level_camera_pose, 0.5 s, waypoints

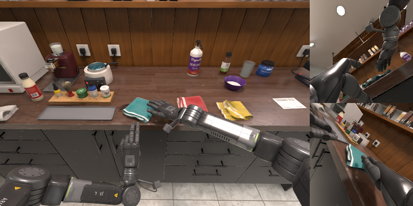R 25 536 507, -22 94 27, -58 -35 74, 30, tips 56 104 74, 27 143 96, 4 153 102, -17 145 97, -40 123 85. L -79 519 402, 0 15 99, 0 99 -15, 96, tips 15 12 123, 24 -106 124, 6 -106 126, -10 -40 66, -21 -39 59. Base. Head 0 39. Camera 1443, 0 64 77, 100 0 0
R506634377478594527442465574030t500500500i500500500m500500500r500500500l500500500 L480630350500515599500599485096t500500500i500500500m500500500r500500500l500500500 B500500500 E500500

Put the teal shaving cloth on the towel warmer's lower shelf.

R505634377478594527442465573029l500500501 L480630350501512599500599488096m499500500l499500500 E501499
